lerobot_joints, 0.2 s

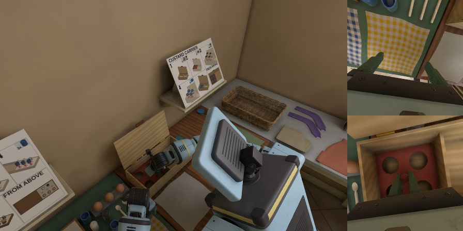R joints 121 -8 -92 64 -116 78 -108, 623 109 63, 46 2 -89, 6 -100 1, 19. L joints 96 67 -42 125 96 -115 55, 401 342 149, 0 0 -100, 0 -100 0, 110. Torso joints 335. Base. Camera 15 581 1141, 51 -57 -65, -75 -67 0
{"right_j1.pos": 120.8, "right_j2.pos": -7.8, "right_j3.pos": -92.2, "right_j4.pos": 63.9, "right_j5.pos": -116.3, "right_j6.pos": 78.4, "right_j7.pos": -108.5, "right_grip.pos": 17, "left_j1.pos": 95.9, "left_j2.pos": 67.3, "left_j3.pos": -41.6, "left_j4.pos": 125.0, "left_j5.pos": 95.9, "left_j6.pos": -115.3, "left_j7.pos": 54.9, "left_grip.pos": 100, "t1.pos": 335.4, "forward.pos": 0.0, "left.pos": 0.0, "turn_left.pos": 0.0}

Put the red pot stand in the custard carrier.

{"right_j1.pos": 120.9, "right_j2.pos": -7.9, "right_j3.pos": -92.1, "right_j4.pos": 63.6, "right_j5.pos": -116.0, "right_j6.pos": 78.5, "right_j7.pos": -108.7, "right_grip.pos": 0, "left_j1.pos": 95.9, "left_j2.pos": 67.3, "left_j3.pos": -41.6, "left_j4.pos": 125.0, "left_j5.pos": 95.9, "left_j6.pos": -115.3, "left_j7.pos": 54.9, "left_grip.pos": 100, "t1.pos": 335.3, "forward.pos": 0.0, "left.pos": -0.3, "turn_left.pos": 0.0}
